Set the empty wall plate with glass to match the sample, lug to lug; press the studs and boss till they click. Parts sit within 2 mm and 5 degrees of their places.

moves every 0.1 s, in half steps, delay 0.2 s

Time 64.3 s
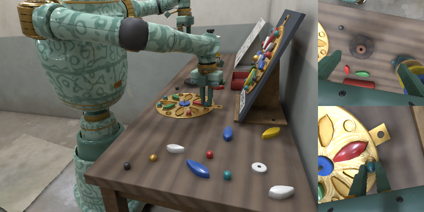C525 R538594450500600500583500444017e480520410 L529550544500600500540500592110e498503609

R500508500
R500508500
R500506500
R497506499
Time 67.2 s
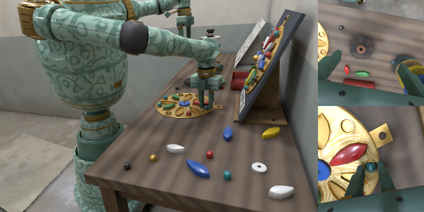C525 R538598450500600500583500445026e480522411 L529550544500600500540500592110e498503609

R448462441
R428478419
R416492407501500502509
R413498404
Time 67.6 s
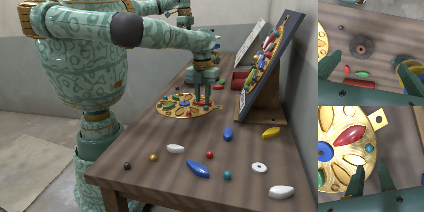C525 R532589443501600500583499445026e476516399 L529550545500600500540500592110e498503609

R415500405
R414500403
R413500404
R413500404
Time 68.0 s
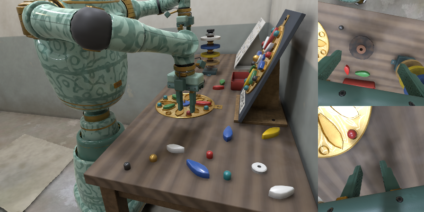C525 R514587422501600500583499445035e460512377 L529550544500600500540500592110e498503609

R414500403
R414502403
R415502405
R419502408
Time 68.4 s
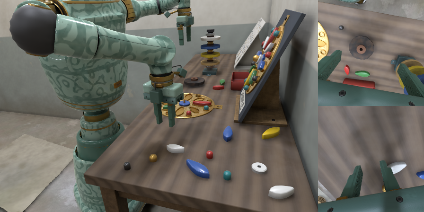C525 R496587401501600500583499445035e438510362 L529550544500600500540500592110e498503609

R424504414
R434508427
R448514443
R467520463
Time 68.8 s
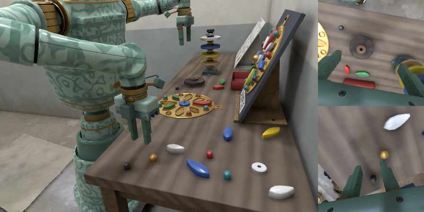C525 R478588380501600500583499445035e414509355 L529550544500600500540500592110e498503609

R482522480
R491512491
R496502497
hold
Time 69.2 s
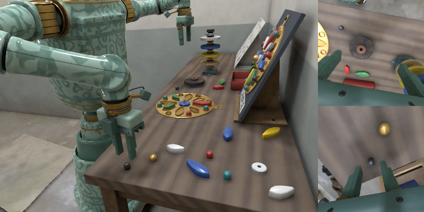C525 R471592371500600500583500445035e405510355 L529550544500600500540500592110e498503609

hold
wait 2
R501500502
hold
hold
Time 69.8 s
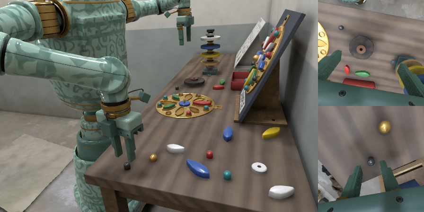C525 R470592371500600500583500445035e405510355 L529550544500600500540500592110e498503609

hold
R497512499
R497524499
R499526498
R500522500
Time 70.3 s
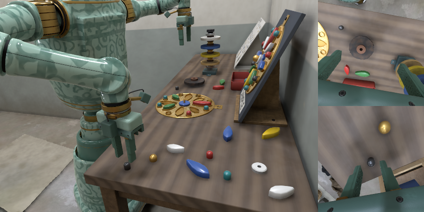C525 R470593371500600500583500445035e406510355 L529550544500600500540500592110e498503609

R498516501
R500510500500500500473
hold
hold
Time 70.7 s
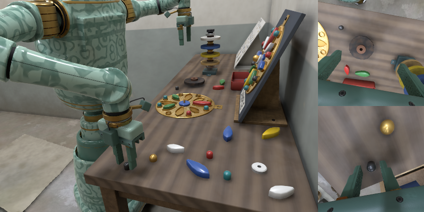C525 R470599371500600500583500445035e407512355 L529550544500600500540500592110e498503609

hold
R498496501
R499478503
R503458507
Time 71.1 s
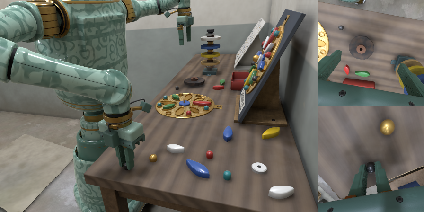C525 R471599371500600500583500445017e407512355 L529550544500600500540500592110e498503609

R512446530
R523448558
R534464586
R542482604
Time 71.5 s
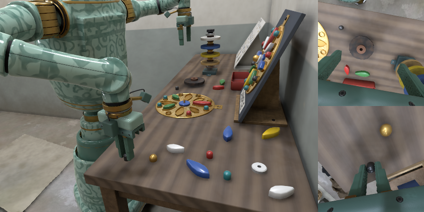C525 R472591374501600500583500445017e407510355 L529549544501600500540500592110e498503609

R545494614e596498512
R547498613e606502523
R547498613
R545500614
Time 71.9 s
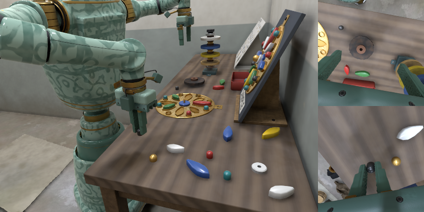C525 R480586396500600500583500445017e423509357 L529550544500600500540499592110e498503609

R545500614
R545500614
R542502608
R541506600
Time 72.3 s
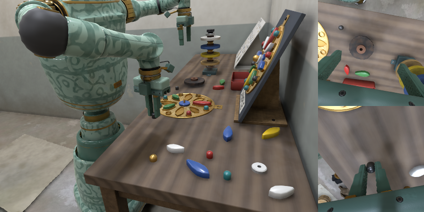C525 R490586421499600500583500445017e447512366 L529550544501600500540499592110e498503609

R535514583
R525524563
R515530537
R508528516
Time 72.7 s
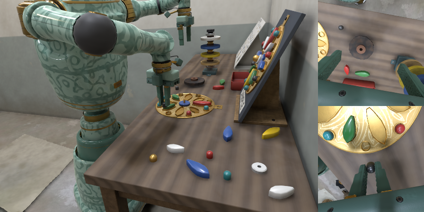C525 R498588443499600500583500445017e464516381 L529550545500600500540499592110e498503609

R503516505
hold
hold
hold
